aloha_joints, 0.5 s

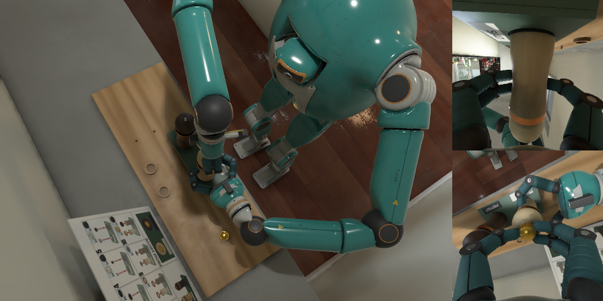R joints 121 20 -92 69 114 -80 2, 468 100 187, 0 0 -100, 36 93 0, 18, tips 0 -20 130, 12 16 131, -12 15 131. L joints 48 57 -45 91 -39 53 3, 466 90 99, -1 -97 -26, 100 -1 0, 43, tips 0 33 130, 12 -27 131, -12 -28 131. Torso joints 467. Base. Camera 647 326 1010, -25 -24 -94, -84 54 9
[0.833, 0.998, -0.789, 1.588, -0.674, 0.927, 0.047, 0.34, 0.000, 0.033, 0.130, 0.012, -0.027, 0.131, -0.012, -0.028, 0.131, 2.113, 0.344, -1.601, 1.211, 1.984, -1.398, 0.035, 0.14, 0.000, -0.020, 0.130, 0.012, 0.016, 0.131, -0.012, 0.015, 0.131, 0.467, 0.000, 0.000, 0.000]

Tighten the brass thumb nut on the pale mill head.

[0.832, 0.997, -0.788, 1.588, -0.674, 0.927, 0.044, 0.22, 0.000, 0.020, 0.126, 0.012, -0.018, 0.128, -0.012, -0.017, 0.127, 2.114, 0.346, -1.603, 1.215, 1.985, -1.394, 0.071, 0.01, 0.000, -0.007, 0.122, 0.012, 0.005, 0.126, -0.012, 0.005, 0.126, 0.467, 0.000, 0.000, 0.000]
